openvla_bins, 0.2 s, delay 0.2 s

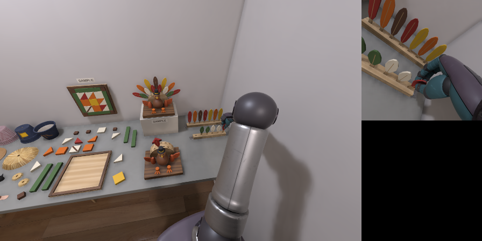R 290 38 884, -1 72 69, -16 -69 71, 0, tips 15 40 124, 23 55 125, 7 54 126, -10 40 61, -21 40 56. Base. Head -20 40. Camera 681, 0 -77 -64

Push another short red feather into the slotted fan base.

128 124 124 128 128 128 0 128 128 128 128 128 128 128 128 128 128 128 127 128 129 127 128 128 128 128 128
